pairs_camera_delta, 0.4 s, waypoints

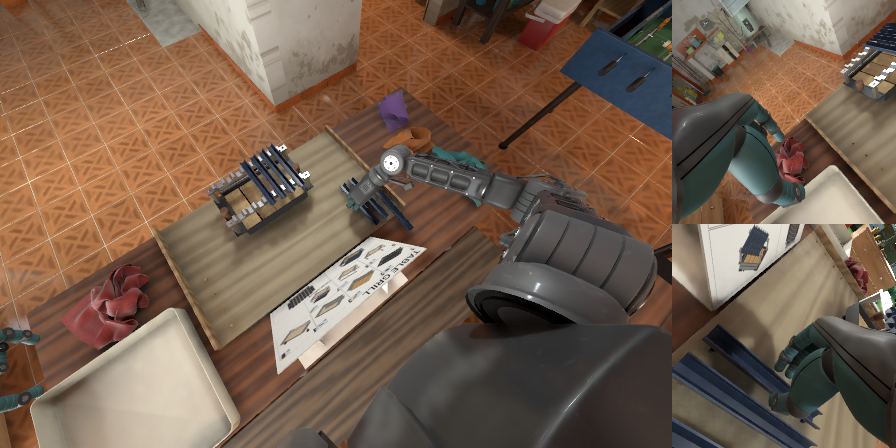R 84 -80 862, -7 13 99, -78 61 -13, 27, tips 15 26 124, 24 68 126, 6 68 126, -10 40 66. L -445 205 353, 0 37 93, 48 82 -33, 40, tips 15 -9 124, 15 -84 125, 7 -43 74, -10 -40 66. Base. Head -50 68. Camera 1659, 0 -37 -93

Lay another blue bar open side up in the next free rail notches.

R: position x=+0 y=+5 z=+13 thumb thumb_x=+0 thumb_y=+1 thumb_z=+0 index index_x=+0 index_y=-1 index_z=+0 middle middle_x=+0 middle_y=+0 middle_z=+0 ring ring_x=+0 ring_y=+0 ring_z=+0 | L: position x=+0 y=+0 z=-1 rotation rx=+0.4 ry=+0.2 rz=-0.1 grip=-1 thumb thumb_x=+0 thumb_y=+0 thumb_z=+0 index index_x=-1 index_y=+0 index_z=+0 middle middle_x=+0 middle_y=+0 middle_z=+0 ring ring_x=+0 ring_y=+0 ring_z=-1 | base forward=+0 left=+0 turn_left=+0.0
